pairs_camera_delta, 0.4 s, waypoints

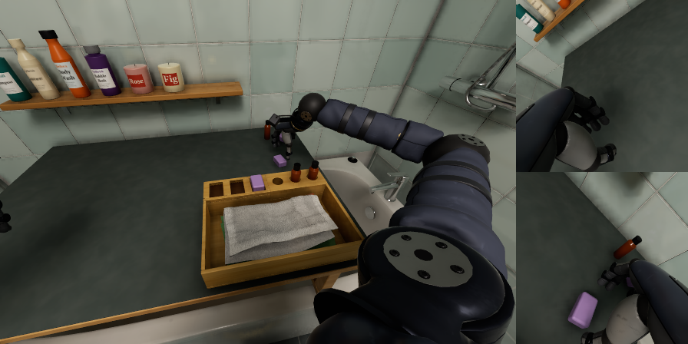R 87 -81 710, 0 76 65, -39 -60 70, 69, tips 15 5 124, 24 89 125, 6 89 125, -10 40 66, -22 39 59. L -411 101 298, 0 77 64, 43 58 -69, 26, tips 14 -26 124, 21 -68 125, 4 -68 125, -13 -68 122, -28 -70 109. Base. Head -39 40. Camera 462, 0 -76 -64

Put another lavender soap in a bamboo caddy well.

R: position x=-2 y=+17 z=+20 rotation rx=+0.5 ry=+0.4 rz=+0.3 grip=+1 thumb thumb_x=+0 thumb_y=+1 thumb_z=+0 index index_x=+0 index_y=+0 index_z=+0 middle middle_x=+0 middle_y=-1 middle_z=+0 ring ring_x=+0 ring_y=+0 ring_z=-1 little little_x=+0 little_y=+0 little_z=+0 | L: position x=+0 y=+0 z=+0 grip=+1 thumb thumb_x=+0 thumb_y=+0 thumb_z=+0 index index_x=+0 index_y=+1 index_z=+0 middle middle_x=+0 middle_y=+1 middle_z=+0 ring ring_x=+0 ring_y=+1 ring_z=+0 little little_x=+0 little_y=+1 little_z=+0 | base forward=+0 left=+0 turn_left=+0.0
